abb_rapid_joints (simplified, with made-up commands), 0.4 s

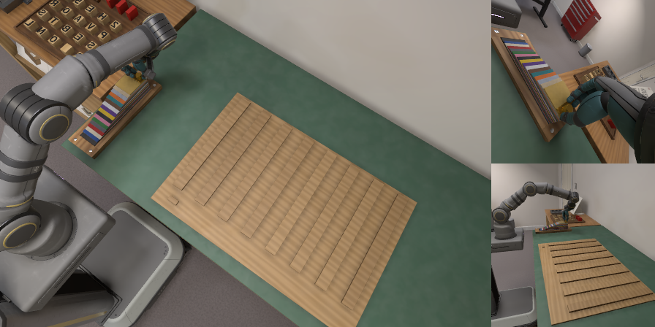R joints 3 44 3 63 32 87 -116, 527 83 949, 1 0 -100, -33 94 0, 21, tips 13 22 105, 18 56 106, 3 56 105. Torso joints 511. Base. Camera 246 -458 1702, 30 17 -94, 58 -82 4
MoveAbsJ [3.3,43.9,3.2,63.4,32.2,87.0,-115.9], v10, fine, tool0;
g_MoveTo 21.4;
Set_thumb [12.6,22.3,104.8];
Set_index [18.1,56.3,105.5];
Set_middle [3.4,56.2,104.9];
Set_torso [511.1];
Set_base [0.0,0.0,0.0];

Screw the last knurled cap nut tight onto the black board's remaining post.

MoveAbsJ [1.7,54.6,5.7,45.6,24.8,102.8,-126.7], v200, fine, tool0;
g_MoveTo 22.3;
Set_thumb [12.7,22.2,104.8];
Set_index [18.1,56.4,105.5];
Set_middle [2.6,55.8,105.1];
